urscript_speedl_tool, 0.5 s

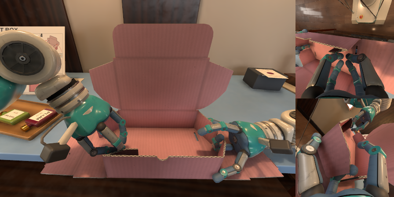R 136 260 209, -97 24 0, -3 -12 99, 126, tips 0 -75 120, 48 0 123, 0 88 115, 17 0 77. L -68 237 189, 47 88 0, -62 33 -71, 11, tips 0 12 123, 13 0 124, 0 -12 123, -12 0 123. Base. Head 2 31. Camera 1127, 0 52 85, 100 0 0

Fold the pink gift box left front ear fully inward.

speedl(in_tool([0.000, 0.000, 0.000, 0.00, 0.00, 0.00]), a=5) # right
rq_move(0) # right
set_thumb([0.000, 0.000, 0.000]) # right
set_index([0.000, 0.000, 0.000]) # right
set_middle([0.000, 0.000, 0.000]) # right
set_ring([0.000, 0.000, 0.000]) # right
speedl(in_tool([-0.080, 0.042, -0.068, 0.31, 0.34, -0.16]), a=5) # left
rq_move(232) # left
set_thumb([0.000, 0.000, 0.000]) # left
set_index([-0.002, 0.000, -0.002]) # left
set_middle([0.000, 0.000, 0.000]) # left
set_ring([0.000, 0.000, 0.000]) # left
set_base([0.000, 0.000, 0.000])
set_head([0.00, 0.00])
